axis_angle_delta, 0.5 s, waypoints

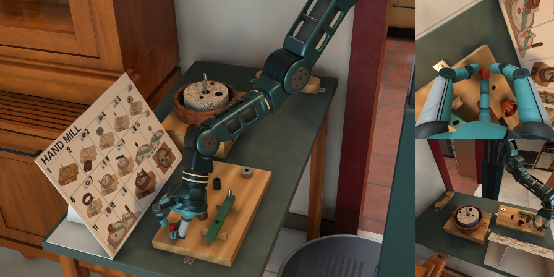R 406 463 845, 42 0 -91, 46 -86 21, 25, tips 0 -20 152, 18 11 152, -18 10 152. Base. Camera -81 1331 1785, 33 -75 -57, -93 -36 -6

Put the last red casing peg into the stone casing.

position: -0.1 0.1 0.0; gripper: 1.3; thumb: 0.0 0.6 0.0; index: -0.5 -0.2 0.0; middle: 0.4 -0.3 0.0
